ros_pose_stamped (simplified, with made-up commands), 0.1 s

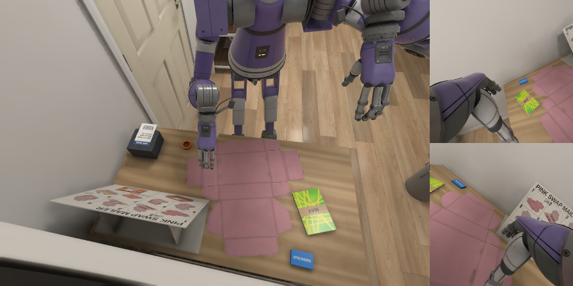R 438 -216 134, 0 0 -100, 99 -15 0, 96, tips 15 -12 123, 21 106 124, 4 106 125, -13 107 122. L 444 176 392, 0 0 -100, -100 0 0, 96, tips 15 12 123, 21 -106 124, 4 -106 125, -13 -107 122. Base. Camera 830 -137 828, -53 -9 -84, 0 100 -10
right_pose: {position: {x: 0.4382, y: -0.2159, z: 0.1341}, orientation: {x: 0.757, y: 0.653, z: 0.002, w: 0.001}}
right_gripper: {position: 0.0960}
right_thumb: {thumb_x: 0.0150, thumb_y: -0.0121, thumb_z: 0.1231}
right_index: {index_x: 0.0211, index_y: 0.1057, index_z: 0.1242}
right_middle: {middle_x: 0.0040, middle_y: 0.1063, middle_z: 0.1253}
right_ring: {ring_x: -0.0125, ring_y: 0.1067, ring_z: 0.1216}
left_pose: {position: {x: 0.4435, y: 0.1763, z: 0.3915}, orientation: {x: 0.707, y: -0.707, z: 0.001, w: 0.001}}
left_gripper: {position: 0.0960}
left_thumb: {thumb_x: 0.0151, thumb_y: 0.0120, thumb_z: 0.1231}
left_index: {index_x: 0.0211, index_y: -0.1057, index_z: 0.1242}
left_middle: {middle_x: 0.0040, middle_y: -0.1062, middle_z: 0.1253}
left_ring: {ring_x: -0.0125, ring_y: -0.1069, ring_z: 0.1215}
base: {forward: 0.0000, left: 0.0000, turn_left: 0.000}

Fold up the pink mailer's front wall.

right_pose: {position: {x: 0.4383, y: -0.2167, z: 0.1338}, orientation: {x: 0.757, y: 0.653, z: 0.002, w: 0.001}}
right_thumb: {thumb_x: 0.0149, thumb_y: -0.0120, thumb_z: 0.1231}
left_pose: {position: {x: 0.4434, y: 0.1755, z: 0.3919}, orientation: {x: 0.707, y: -0.707, z: 0.000, w: 0.001}}
base: {forward: 0.0029, left: -0.0143, turn_left: 0.000}
